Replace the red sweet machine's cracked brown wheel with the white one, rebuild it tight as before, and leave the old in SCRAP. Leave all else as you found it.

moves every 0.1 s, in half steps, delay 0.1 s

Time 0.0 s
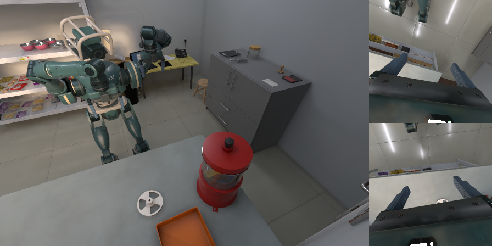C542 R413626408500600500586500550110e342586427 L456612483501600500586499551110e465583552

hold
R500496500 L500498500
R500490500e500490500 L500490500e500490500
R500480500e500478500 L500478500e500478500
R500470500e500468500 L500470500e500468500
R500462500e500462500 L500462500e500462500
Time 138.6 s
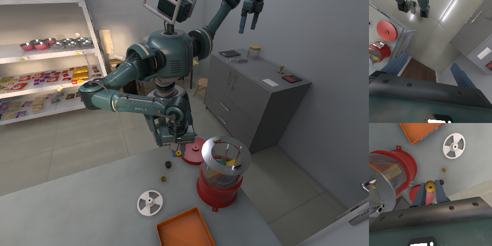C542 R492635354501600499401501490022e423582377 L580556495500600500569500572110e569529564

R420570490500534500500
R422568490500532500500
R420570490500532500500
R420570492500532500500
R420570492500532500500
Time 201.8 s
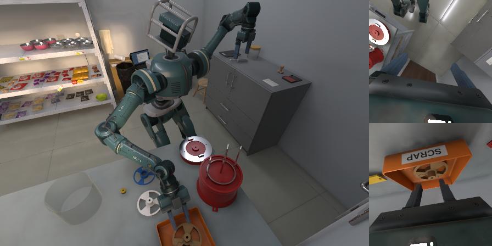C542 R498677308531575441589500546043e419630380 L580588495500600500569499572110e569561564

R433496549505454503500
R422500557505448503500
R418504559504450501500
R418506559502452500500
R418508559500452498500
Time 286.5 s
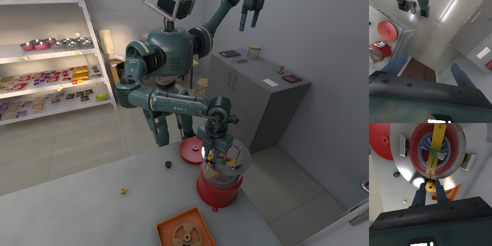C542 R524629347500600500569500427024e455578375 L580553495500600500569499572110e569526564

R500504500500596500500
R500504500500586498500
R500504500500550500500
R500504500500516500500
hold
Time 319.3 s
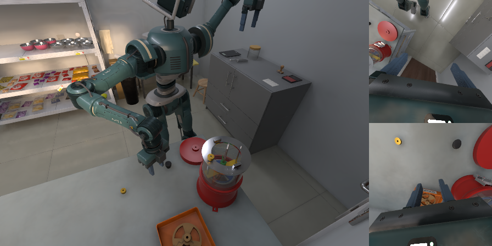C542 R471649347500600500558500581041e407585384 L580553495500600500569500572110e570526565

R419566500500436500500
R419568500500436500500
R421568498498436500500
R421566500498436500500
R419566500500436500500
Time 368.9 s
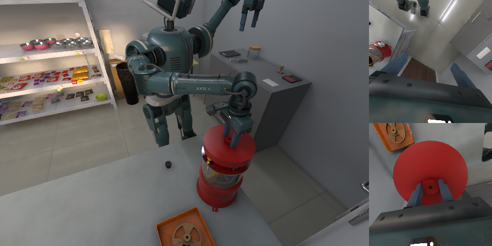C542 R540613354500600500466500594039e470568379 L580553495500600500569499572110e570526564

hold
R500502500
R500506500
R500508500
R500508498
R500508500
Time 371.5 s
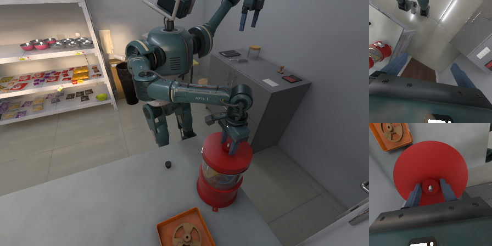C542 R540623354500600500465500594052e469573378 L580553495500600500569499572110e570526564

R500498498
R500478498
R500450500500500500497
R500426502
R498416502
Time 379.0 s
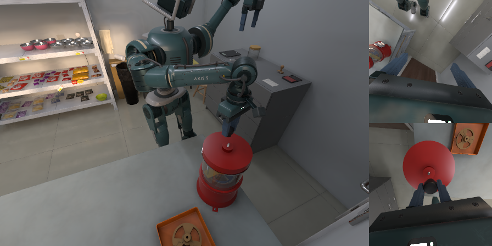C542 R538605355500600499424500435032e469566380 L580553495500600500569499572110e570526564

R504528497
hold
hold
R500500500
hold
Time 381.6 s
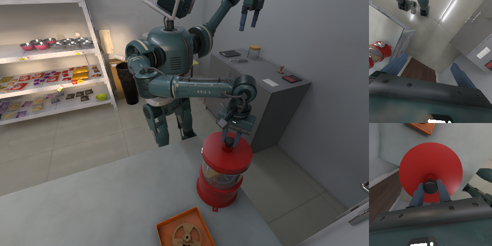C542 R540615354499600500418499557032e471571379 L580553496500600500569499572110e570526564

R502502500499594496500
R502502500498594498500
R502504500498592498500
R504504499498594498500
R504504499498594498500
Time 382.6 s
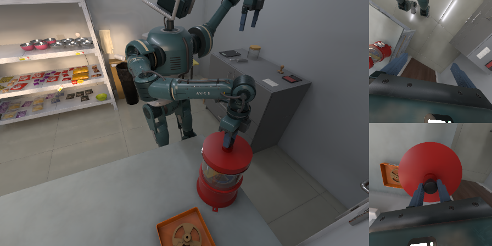C542 R540616354500600500574500568032e471573379 L580553495500600500569499572110e570526564

R502502498498594500500
R502504498500594500500
R502504498500594500500
R502504498500594500500
R502504498500594500500
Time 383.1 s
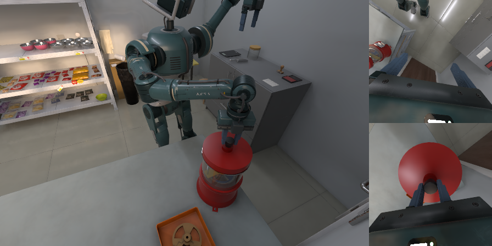C542 R540616354500600500599500486032e471575379 L580553496500600500569499572110e570526564

R502504498500594500500
R502504498500594500500
R502504498500594500500
R500504498500594500500
R500504500500586500500
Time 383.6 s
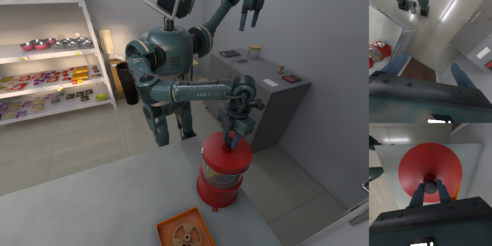C542 R540616354500600500551500414032e471576379 L580553496500600500569499572110e570526564

R500504500500550500500
R500504500500516500500
hold
hold
R500500500500500500500
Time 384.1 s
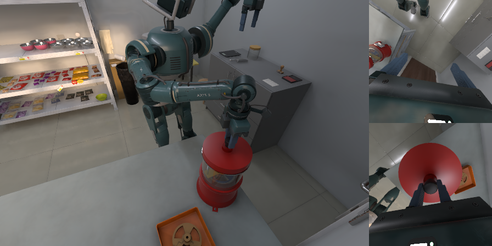C542 R540616354500600499512500401032e472577379 L580553495500600500569499572110e570526564

hold
hold
hold
R500500500500500500510
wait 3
R500500500500494500500
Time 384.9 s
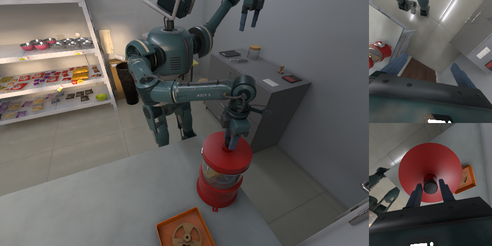C542 R540616354500600500512500401042e472577379 L580553495500600500569499572110e570526564

R500502500500458500500
R500504500500418500500
R500502500500398500500
R500500498500394500500
R500500498500394500500e498494500
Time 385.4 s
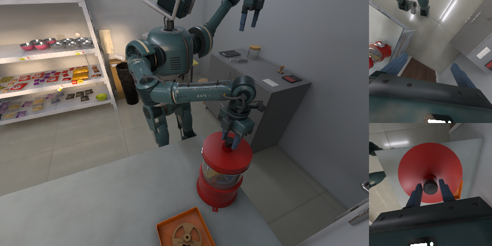C542 R540616354500600500559500420042e471577379 L580553495500600500569499572110e570526564

R500500500500394500500
R500500500500394500500
R500500500498396500500
R500500500498394500500e500492498
R500500500500394502500
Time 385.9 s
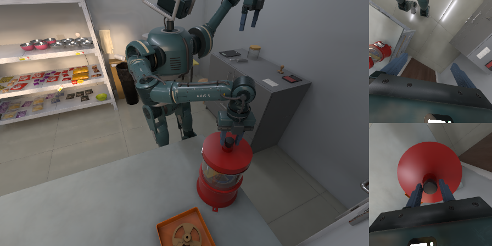C542 R540616354500600499600500507042e471577379 L580553495500600500569499572110e570526564

R500500502500394502500
R500502502500396500500
R500500500500394500500
R498500498500392500500
R500500500500394500500e500490500
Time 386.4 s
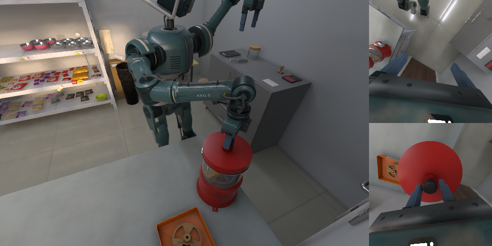C542 R540616354500600500547500588042e471577379 L580553495500600500569499572110e570525565

R500500500498396500500
R500498500498394500500
R500498500500394500500
R500500500500394500500
R500500500498394500500
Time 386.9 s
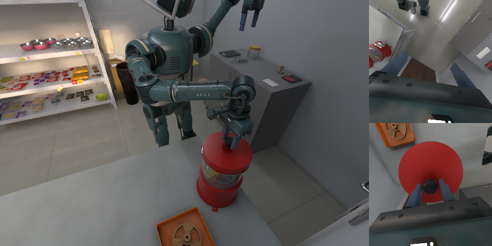C542 R540616354500600500451500587042e471576379 L580553495500600500569499572110e570525565

R500500500498396500500e498496500
R500500500500394502500
R500498500500394502500
R502500500500394500500
R500502500500394500500e496496501
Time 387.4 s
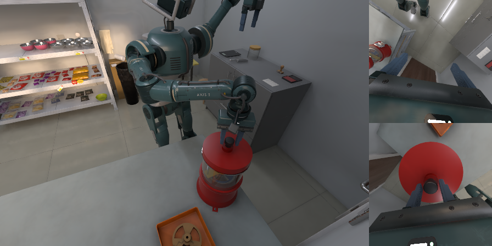C542 R540616354500600500400500505042e471576379 L580553495500600500569499572110e570526564

R500500500500400500500
R500498498500436500500
R500498500500476500500
hold
R500500500500500500460
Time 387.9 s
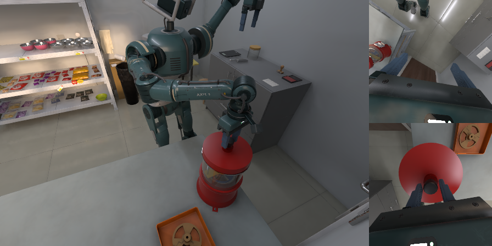C542 R540616354500600500420500440042e471575379 L580553495500600500569499572110e570526564

R500500500500500500460
R500500500500500500460
hold
R500500500500506500500
R500500500500542500500
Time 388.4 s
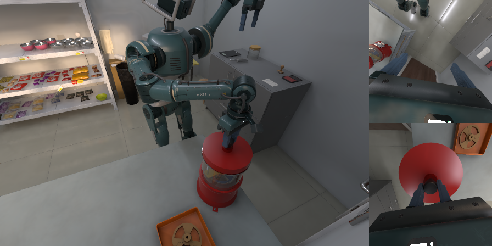C542 R540616354500600500421500439032e471575379 L580553495500600500569499572110e570526564

R500502500500582498500
R500502500500602498500e497496496
R500502500500606500500
R500502500500606498500
R500502500500606498500
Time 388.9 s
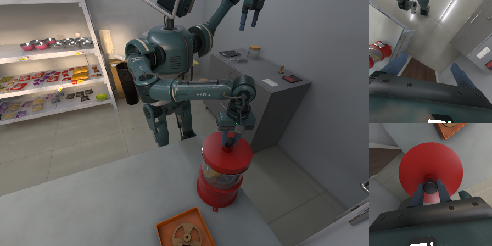C542 R540616354500600500400500506032e471575379 L580553495501600500569499572110e570525565

R502502500500606498500
R502502500500606498500e498496500
R502502500500606498500
R502502500500606498500
R502502500500604498500
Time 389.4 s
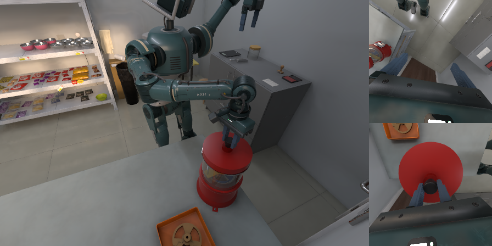C542 R540616354499600500452500588032e471575379 L580553495500600500569500572110e570526564

R502502500500606498500
R502502500500606498500
R502502500500606498500e498496498
R502502500500606498500
R502502500500606498500
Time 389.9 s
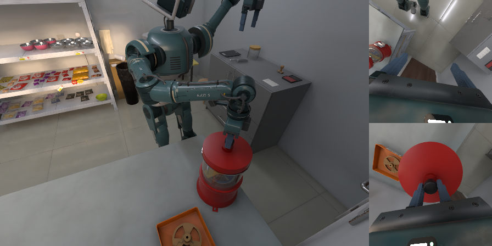C542 R540616354500600500549500587032e471576379 L580553495500600500569499572110e570526564

R502502500500604500500
R502502500500604500500
R502502500500606498500e498498498
R502502500500606500500
R500502498500606500500
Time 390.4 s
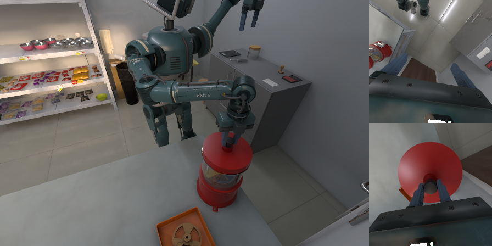C542 R540616354500600500600500506032e471576379 L580553495500600500569499572110e570525565

R500502498500606498500
R500502500500606498500
R500502500500606498500e498498498
R500502500500606498500
R500502500500602498500
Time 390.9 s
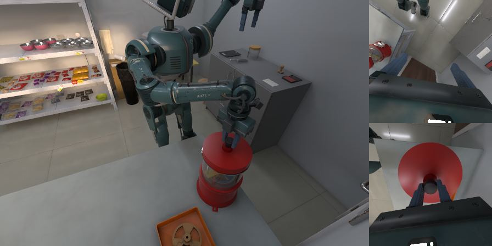C542 R540616354500600500558500419032e471577379 L580553495500600500569499572110e570526565

R500500500500566500500
R500500500500524500500
hold
hold
R500500500500500500510
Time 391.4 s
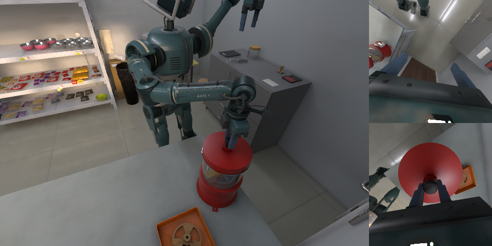C542 R540616354500600500512500401032e471577379 L580553495500600500569499572110e570526564

hold
hold
hold
R500500500500494500500
R500500500500458500500
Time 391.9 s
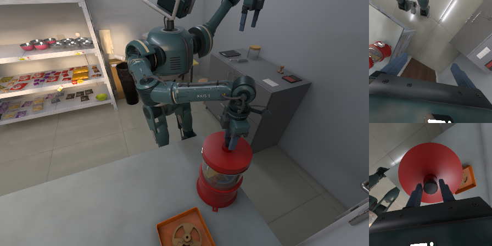C542 R540616354500600500512500401042e471577379 L580553495500600500569499572110e570526564

R500500500498418500500
R500500500498400500500e498492498
R500500500500396500500
R500500500500394500500
R500502500500394500500
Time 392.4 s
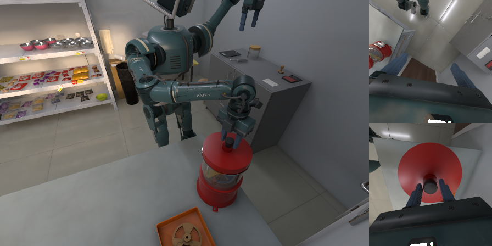C542 R540616354500600499574499433042e471577379 L580553495501600500569499572110e570525565

R500500500500394500500
R500500500500394502500
R500500500500394502500e500490502
R500500500500394500500
R498498498500394500500
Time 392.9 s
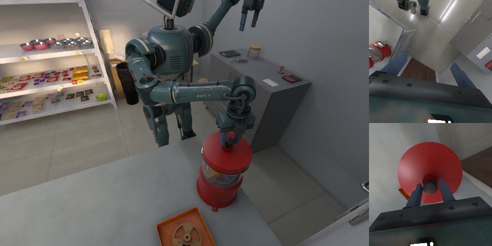C542 R540616354500600500596500527042e471576379 L580553495500600500569499572110e570525565

R500500500498394500500
R500500500498396500500
R500500500500394500500
R500500500500394502500e502496502
R500502500500394502500
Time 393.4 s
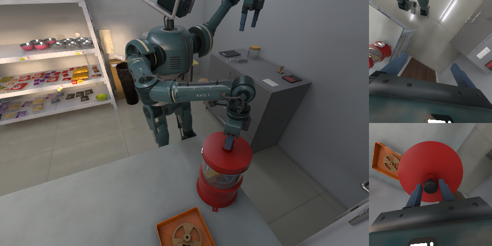C542 R540616354501600499528500596042e471577379 L580553495500600500569499572110e570525565

R502498500500394500500
R500498500500394500500e498496500
R498500500498396500500
R500500500500394500500
R502500500500394500500
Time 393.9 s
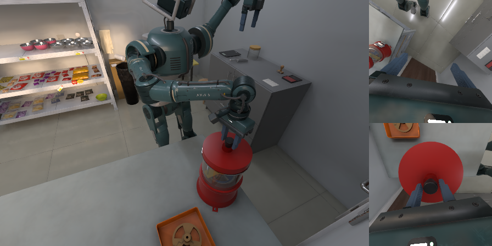C542 R540616354500600499434501575042e471576379 L580553495500600500569499572110e570526564

R500502500500394500500e498494500
R500502500500394500500
R500498500498396500500
R500498500498394500500
R500500500500398500500
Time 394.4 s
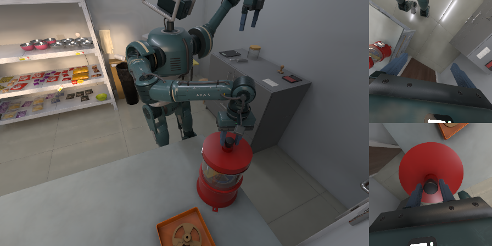C542 R540616354500600500401500485042e471575379 L580553495500600500569499572110e570527564

R500500500500434500500e498494498
hold
R500502500500496500500
R500504500500500500460
R500500500500500500460
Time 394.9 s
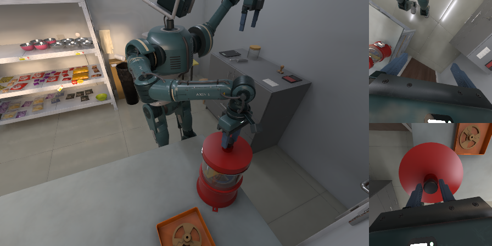C542 R540616354500600500421500439042e471575379 L580553495500600500569499572110e570525565

R500498500500500500463
R500498500
R500498500500506500500
R500498500500542500500
R500498500500582500500
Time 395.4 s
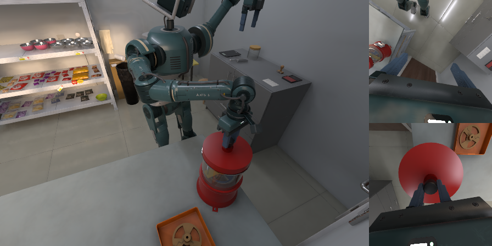C542 R540616354500600500420500441032e471575379 L580553495500600500569499572110e570525565

R500498500500602500500
R500498500500606500500e502498502
R500498500500606500500
R500498500500606498500
R500498500500606498500
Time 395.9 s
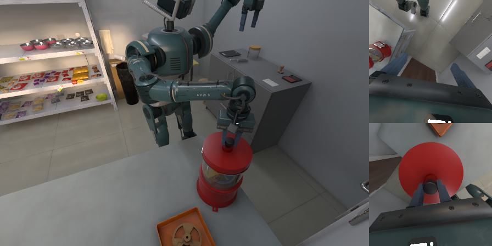C542 R540616354500600499403500526032e471576379 L580553495500600501569499572110e570526564

R500498500502606498500e500494498
R502498500500606498500
R502498500500606498500
R502498500500606498500
R502498500500606498500
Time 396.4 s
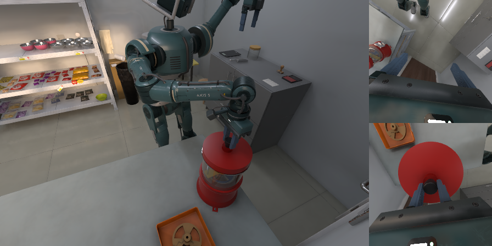C542 R540616354500600500471500596032e471576379 L580553495500600500569499572110e570525565

R502500500500606498500e498498500
R502500500500606498500
R502498500500606500500
R502498500500606500500
R502498500500606498500
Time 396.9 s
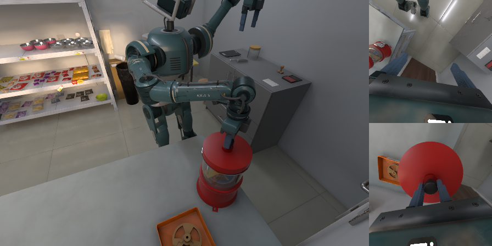C542 R540617354500600500565500576032e471576379 L580553495500600500569499572110e570526564

R502498500500606498500e498494498
R502498500500606498500
R500498500500606498500
R500498500500606498500
R500500500500606498500
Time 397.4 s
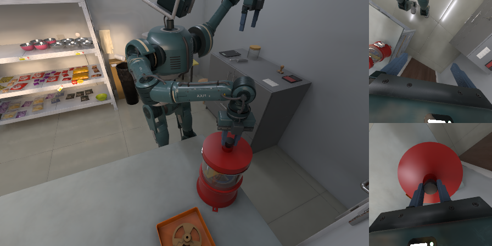C542 R540617354500600500599500486032e471577379 L580553495500600500569499572110e570525565

R500500500500608498500e498496498
R500500500500606498500
R500500500500606498500
R500498500500602498500
R500498500498566500500
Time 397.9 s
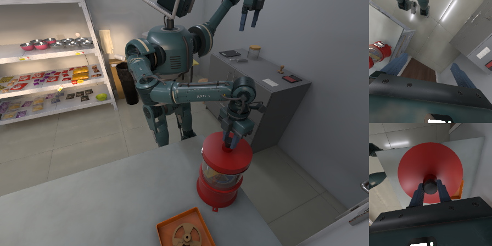C542 R540617354500600500541500409032e471577379 L580553495500600500569499572110e570525565

R500498500498524500500
hold
hold
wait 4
R500496500498500498511
hold
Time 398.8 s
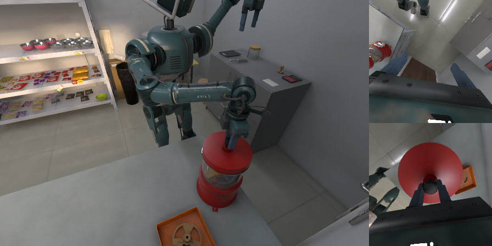C542 R540617354500600500513500401032e471578379 L580553495500600500569499572110e570525565

hold
R498502500500500500500
R500502500500480502500
R500500500500438502500
R500500500500406500500
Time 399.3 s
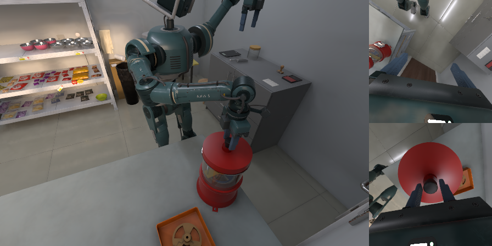C542 R540616354500600500525500403043e471578379 L580553495500600500569499572110e570525565

R500500500500394500500
R500500500500394500500e498496500
R500500500500394500500
R500500500500396500500
R500500500498396500500e498492498
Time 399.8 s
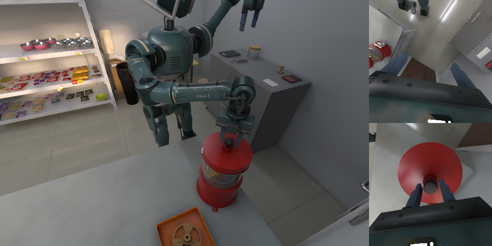C542 R540616354500600500595500468043e471577379 L580553495500600500569500572110e570526565

R500500500498394500500
R500500500500394500500
R500502500500394502500
R500500500500394502500
R500500500500394500500
